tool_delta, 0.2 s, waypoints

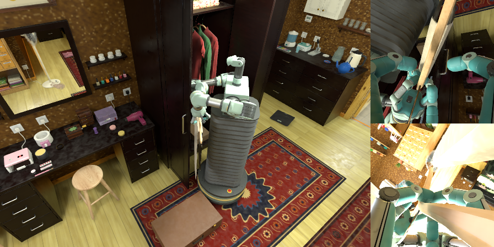R 104 965 1164, -8 38 -92, 100 6 -6, 0, tips 0 -5 132, 1 5 132, -10 6 131. L 92 938 1097, 9 94 34, -65 32 -69, 48, tips 0 32 132, 28 -16 133, -28 -16 132. Camera 2275, 0 67 75, 100 0 0

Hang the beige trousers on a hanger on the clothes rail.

R499500499500500500500t500509493i491491491m507495494 L532530454500500500499t500500500i500500500m499500500
